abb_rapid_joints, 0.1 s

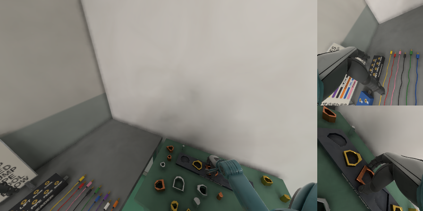R joints -19 13 26 110 8 -60 21, 303 -477 32, 0 -1 -100, 80 -60 0, 69, tips 16 4 125, 24 89 126, 7 88 126. L joints 110 82 -122 129 51 -55 61, 409 341 257, 0 0 -100, -100 0 0, 96, tips 15 12 123, 21 -106 124, 4 -106 125. Torso joints 468. Base. Head -25 30. Camera 108 -38 690, 79 -37 -50, -42 -91 0
T_ROB_R: MoveAbsJ [-19.4,13.4,26.4,109.9,8.1,-60.2,20.5], vmax, fine, tool0;
T_ROB_R: g_MoveTo 69.0;
T_ROB_R: Set_thumb [15.7,4.4,124.5];
T_ROB_R: Set_index [23.8,88.6,125.7];
T_ROB_R: Set_middle [6.6,88.4,125.6];
T_ROB_L: MoveAbsJ [110.3,82.2,-122.0,129.4,50.6,-55.4,60.6], vmax, fine, tool0;
T_ROB_L: g_MoveTo 96.0;
T_ROB_L: Set_thumb [15.2,12.0,123.1];
T_ROB_L: Set_index [21.2,-105.7,124.2];
T_ROB_L: Set_middle [4.1,-106.2,125.3];
Set_torso [467.6];
Set_base [0.0,0.0,0.0];
Set_head [-24.9,30.0];

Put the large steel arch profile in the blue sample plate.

T_ROB_R: MoveAbsJ [-19.5,13.6,26.6,111.5,8.3,-61.8,20.6], vmax, fine, tool0;
T_ROB_R: g_MoveTo 74.5;
T_ROB_R: Set_thumb [14.8,2.2,124.5];
T_ROB_R: Set_index [23.8,91.7,125.8];
T_ROB_R: Set_middle [6.6,91.9,125.7];
Set_base [-0.1,0.1,0.0];
Set_head [-24.8,30.1];
